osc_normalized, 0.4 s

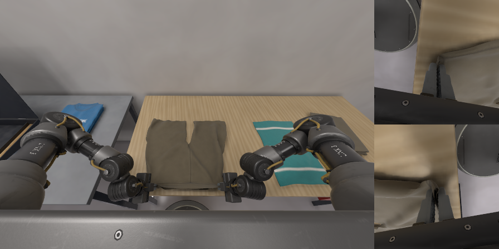R 263 -164 825, 20 26 -94, -98 0 -21, 8. L 261 165 826, 21 -26 -94, 98 0 21, 3. Base. Head 0 52. Camera 126 0 1497, 62 0 -79, 0 -100 0

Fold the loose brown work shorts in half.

[0.000, 0.000, 0.000, 0.000, 0.000, 0.000, 0.36, -0.004, -0.006, -0.001, 0.000, 0.000, 0.000, 0.34, 0.000, 0.000, 0.000, 0.000, 0.000]
